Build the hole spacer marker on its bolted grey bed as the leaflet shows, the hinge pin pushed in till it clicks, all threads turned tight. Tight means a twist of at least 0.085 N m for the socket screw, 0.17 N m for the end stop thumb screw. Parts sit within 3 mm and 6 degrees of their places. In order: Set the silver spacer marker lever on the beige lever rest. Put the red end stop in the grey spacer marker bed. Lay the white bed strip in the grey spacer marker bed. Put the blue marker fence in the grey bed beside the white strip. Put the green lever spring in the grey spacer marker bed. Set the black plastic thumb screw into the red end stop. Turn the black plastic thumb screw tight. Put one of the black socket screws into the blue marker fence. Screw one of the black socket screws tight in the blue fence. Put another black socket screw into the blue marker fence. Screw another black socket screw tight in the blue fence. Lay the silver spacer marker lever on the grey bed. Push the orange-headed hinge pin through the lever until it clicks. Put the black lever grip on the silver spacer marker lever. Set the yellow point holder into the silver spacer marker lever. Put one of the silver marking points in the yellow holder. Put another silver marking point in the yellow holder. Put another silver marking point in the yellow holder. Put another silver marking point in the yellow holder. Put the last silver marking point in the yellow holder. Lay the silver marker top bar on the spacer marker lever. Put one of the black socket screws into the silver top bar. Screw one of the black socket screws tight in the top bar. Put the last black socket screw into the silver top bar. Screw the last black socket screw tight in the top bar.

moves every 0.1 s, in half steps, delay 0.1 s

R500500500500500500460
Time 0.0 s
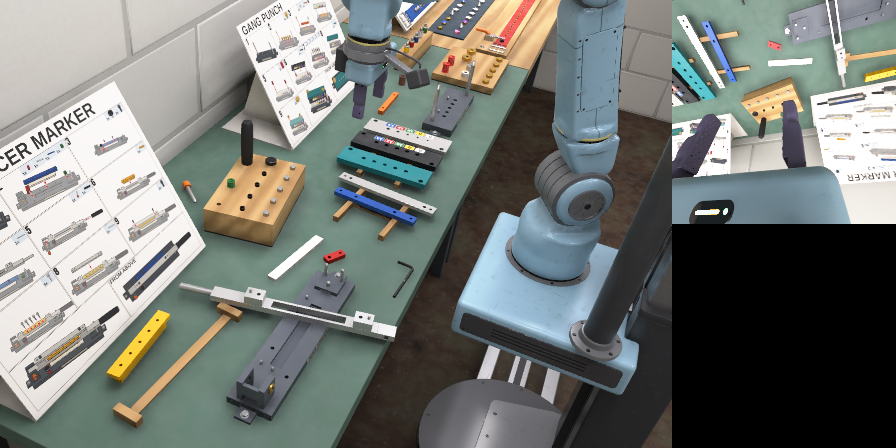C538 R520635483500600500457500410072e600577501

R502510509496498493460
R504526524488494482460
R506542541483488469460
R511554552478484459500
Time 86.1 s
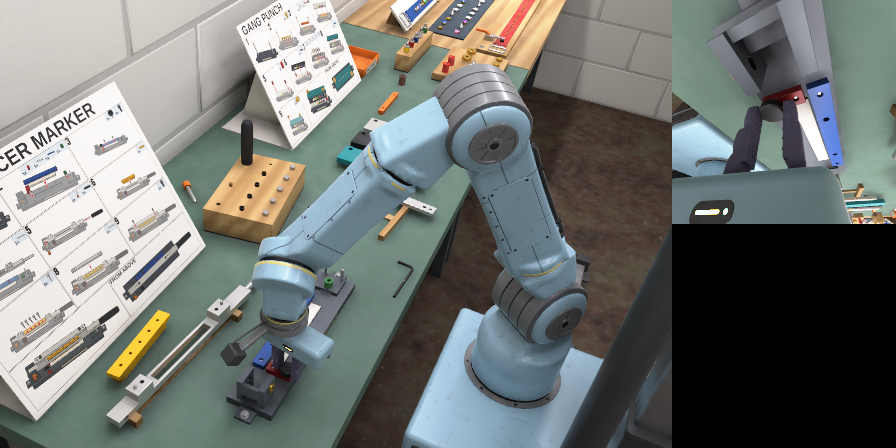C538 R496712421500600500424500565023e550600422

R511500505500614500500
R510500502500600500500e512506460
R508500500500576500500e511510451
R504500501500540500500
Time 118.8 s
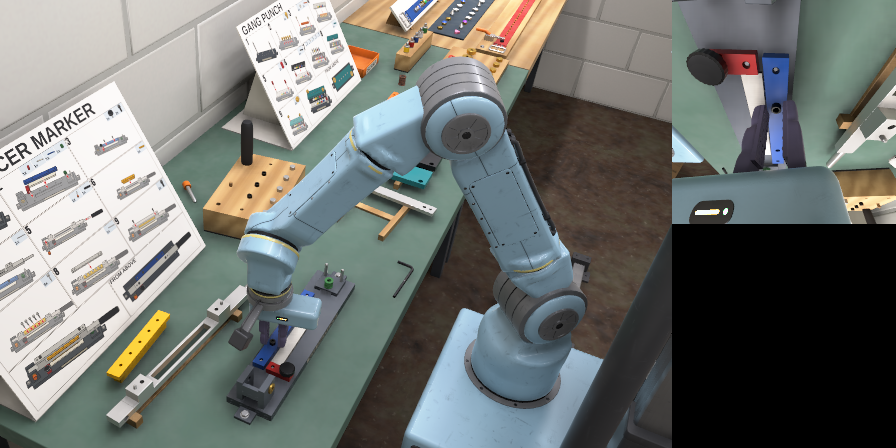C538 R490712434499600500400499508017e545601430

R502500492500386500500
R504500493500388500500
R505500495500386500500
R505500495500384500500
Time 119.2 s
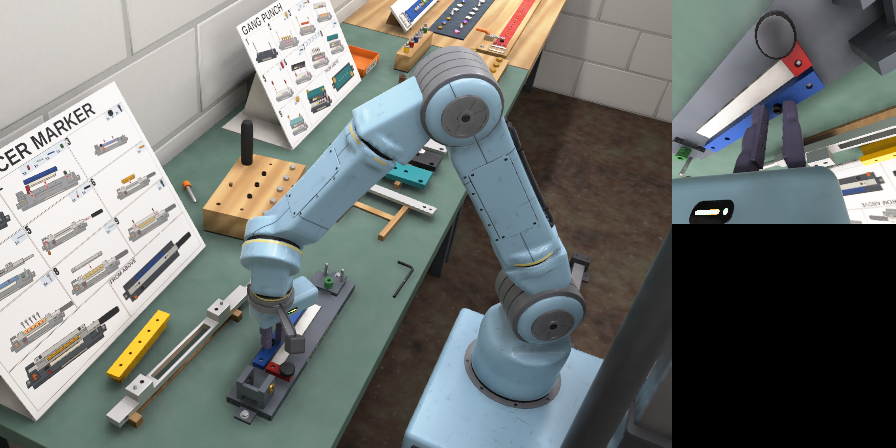C538 R491713432499600500429500430017e545600437

R507498496500384500500
R509500498500388500500
R508500500500386500500
R508500502500386500500
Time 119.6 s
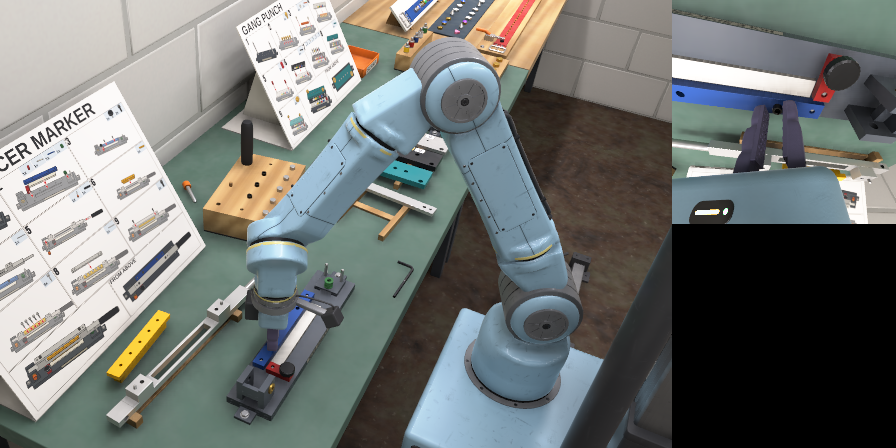C538 R492713432499600500509500400017e545600444

R507500504500388500500
R507500504500386500500
R505500505500386500500
R504500507500384500500
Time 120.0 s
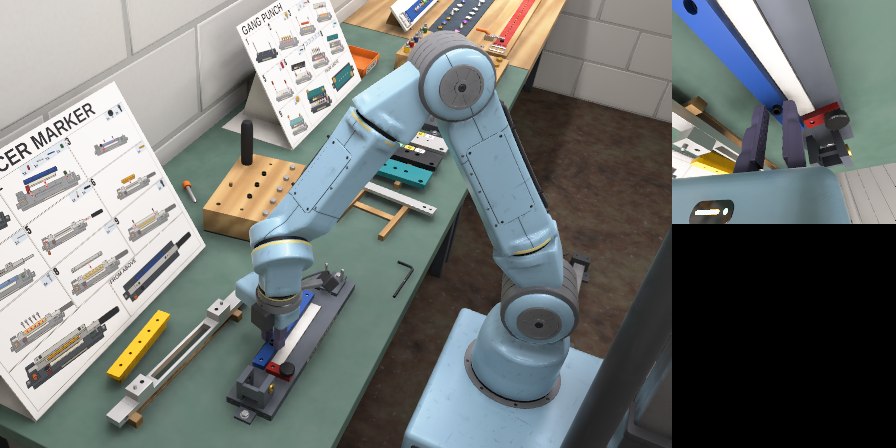C538 R494712432499600500581500441017e545600451

R502500509500386500500
R500500508500388500500
R500500508500388500500
R498500508500386500500
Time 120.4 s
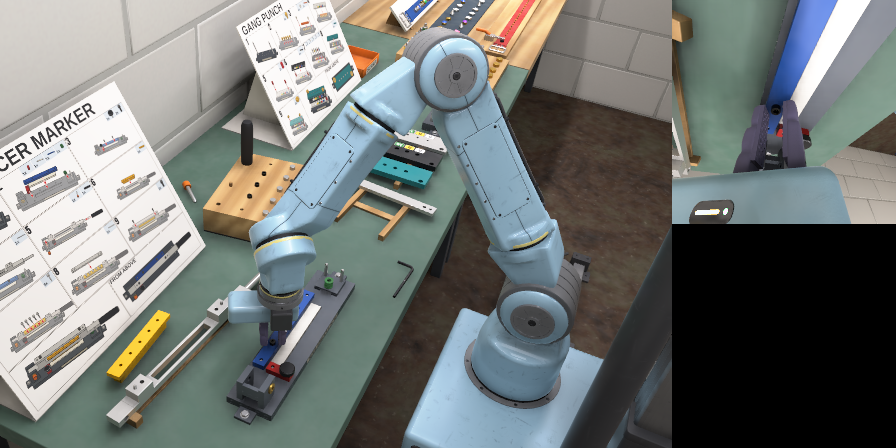C538 R494712434500600500597500523017e545602459

R497500505500388500500
R495502505500390500500
R493500504500392500500e490522547
R493500502498394500500
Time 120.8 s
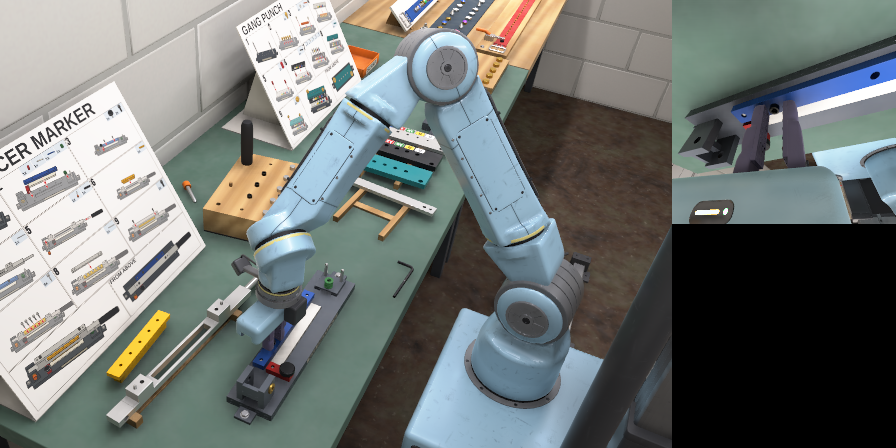C538 R493713436499600500547500588017e543605468

R494500500498400500500
R495500497500412500500
R497500497500442500500
R499502498500478500500
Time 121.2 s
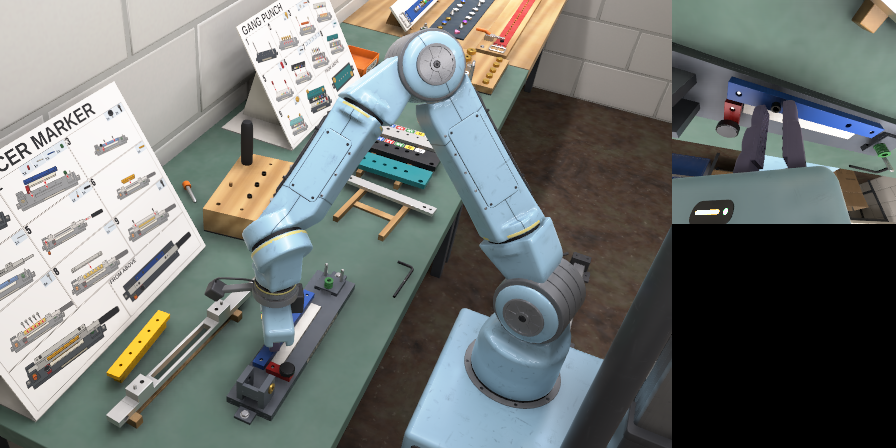C538 R492712435500600500479500598017e541610476

R500502500
hold
R500500500500500498484
hold
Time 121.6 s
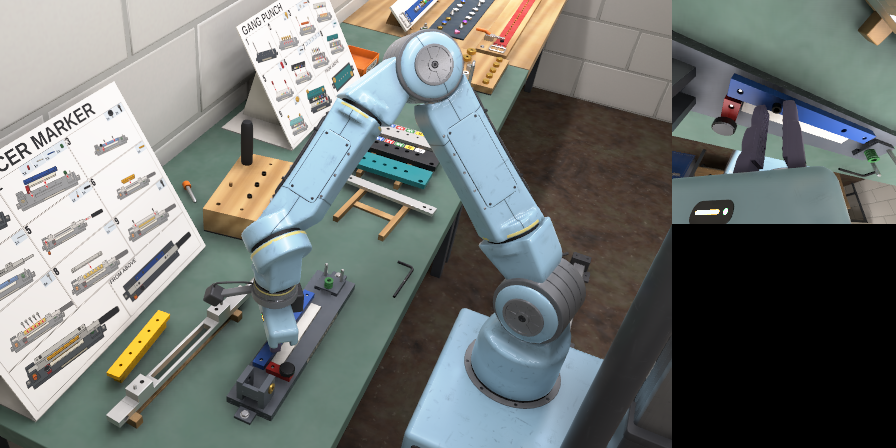C538 R492713435500600500475500597017e540610477

R500500500
hold
hold
hold
